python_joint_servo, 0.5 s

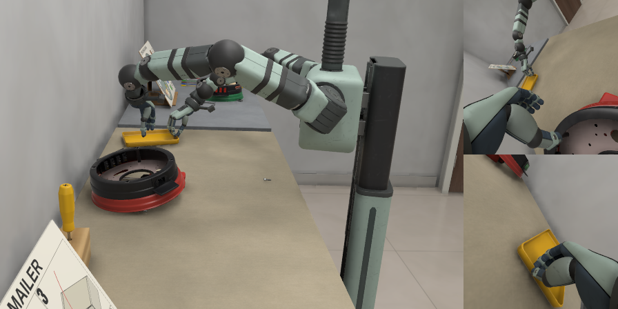R joints 103 55 57 82 23 -14 -90, 601 -291 26, 10 7 -99, 79 60 12, 0, tips 14 39 103, 17 50 104, 4 48 105, -10 47 101. L joints 123 23 37 67 11 -61 -95, 582 133 166, 0 0 -100, -2 100 0, 56, tips 13 -5 104, 17 -74 105, 3 -74 106, -11 -74 102. Torso joints 679. Base. Camera 117 1539 611, 14 -93 -33, -99 -16 5
right.servo_j([1.795, 0.960, 0.987, 1.433, 0.404, -0.252, -1.578])
right.gripper.move(0.000)
right.move_thumb(0.014, 0.039, 0.103)
right.move_index(0.017, 0.050, 0.104)
right.move_middle(0.004, 0.048, 0.105)
right.move_ring(-0.010, 0.047, 0.101)
left.servo_j([2.149, 0.398, 0.648, 1.176, 0.198, -1.066, -1.659])
left.gripper.move(0.056)
left.move_thumb(0.013, -0.005, 0.104)
left.move_index(0.017, -0.074, 0.105)
left.move_middle(0.003, -0.074, 0.106)
left.move_ring(-0.011, -0.074, 0.102)
torso.move(0.679)
base.move(0.000, 0.000, 0.000)

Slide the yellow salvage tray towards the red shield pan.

right.servo_j([1.864, 1.033, 0.987, 1.903, 0.502, 0.195, -1.300])
right.move_thumb(0.014, 0.053, 0.096)
right.move_index(0.017, 0.041, 0.101)
right.move_middle(0.004, 0.042, 0.102)
right.move_ring(-0.010, 0.046, 0.101)
left.servo_j([2.147, 0.397, 0.648, 1.174, 0.198, -1.066, -1.659])
left.gripper.move(0.057)
left.move_thumb(0.012, -0.005, 0.104)
